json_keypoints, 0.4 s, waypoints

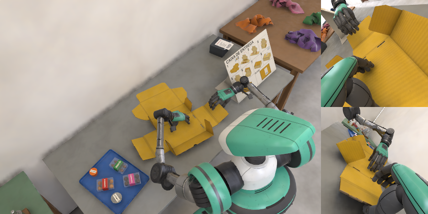R 538 -207 48, 2 48 -88, 5 88 48, 56, tips 15 12 124, 21 82 125, 4 85 125, -12 84 121, -28 86 110. L 551 46 15, 3 -2 -100, -2 100 -3, 96, tips 15 9 122, 21 -106 124, 4 -104 125, -13 -107 122, -28 -104 102. Base. Camera -263 486 1378, 58 -23 -78, -46 -89 -7
{"right": {"points": [535.4, -265.2, 153.3, 536.2, -240.8, 29.7, 539.8, -174.2, 66.4], "thumb": [15.3, 12.2, 124.2], "index": [20.7, 82.1, 125.1], "middle": [4.0, 84.7, 125.2], "ring": [-12.3, 83.7, 121.5], "little": [-27.7, 85.6, 109.6]}, "left": {"points": [547.5, 48.8, 135.4, 549.6, 103.8, 14.0, 552.2, -12.1, 17.0], "thumb": [15.0, 9.1, 122.3], "index": [20.9, -106.2, 124.0], "middle": [4.1, -104.1, 125.4], "ring": [-12.5, -106.9, 121.5], "little": [-27.8, -104.5, 102.1]}, "base": [0.0, 0.0, 0.000]}

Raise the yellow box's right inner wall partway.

{"right": {"points": [542.5, -225.4, 212.0, 542.0, -196.0, 92.0, 542.3, -143.6, 119.4], "thumb": [15.4, 23.9, 123.2], "index": [20.6, 75.6, 125.1], "middle": [4.0, 80.8, 125.2], "ring": [-12.3, 78.6, 121.5], "little": [-27.7, 80.6, 109.6]}, "left": {"points": [549.4, 48.2, 118.8, 548.1, 108.0, -0.2, 552.2, -7.4, -2.2], "thumb": [19.0, 8.1, 123.3], "index": [21.0, -106.7, 123.6], "middle": [2.1, -102.2, 127.9], "ring": [-12.6, -106.9, 121.2], "little": [-27.7, -104.7, 102.4]}, "base": [0.0, -0.1, -0.001]}
